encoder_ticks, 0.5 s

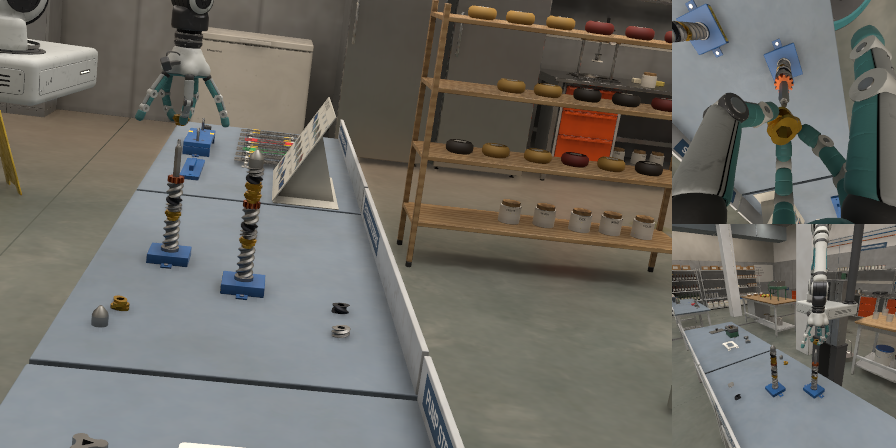R joints -51 18 127 0 35 -64, 317 323 322, 0 -1 -100, -42 91 0, 30, tips 0 -22 146, 92 -30 144, 14 19 147, -14 19 146, -89 -29 145. Torso joints 893. Base. Camera 824 -1738 677, -7 97 -25, 99 10 13
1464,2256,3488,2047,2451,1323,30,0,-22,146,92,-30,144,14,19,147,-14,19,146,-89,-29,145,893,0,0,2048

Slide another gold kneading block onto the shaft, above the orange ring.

1465,2330,3493,2044,2369,1325,15,0,-14,142,93,-30,144,9,12,143,-9,13,143,-89,-29,146,893,0,0,2048
